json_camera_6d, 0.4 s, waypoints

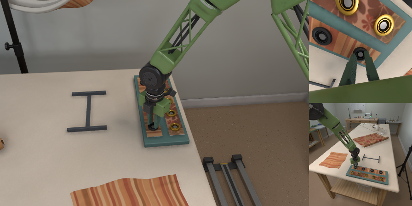R -4 87 1095, -4 78 63, 77 42 -48, 22. Base. Camera 784, 4 -78 -62
{"arm": {"position": [-0.004, 0.087, 1.095], "rotation": [0.635, -0.464, 0.618, 0.772, 0.421, -0.477], "gripper": 0.022}, "base": [0.000, 0.000, 0.000]}

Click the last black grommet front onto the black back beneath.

{"arm": {"position": [-0.006, 0.104, 1.108], "rotation": [0.635, -0.464, 0.618, 0.772, 0.419, -0.478], "gripper": 0.022}, "base": [0.000, 0.000, 0.001]}
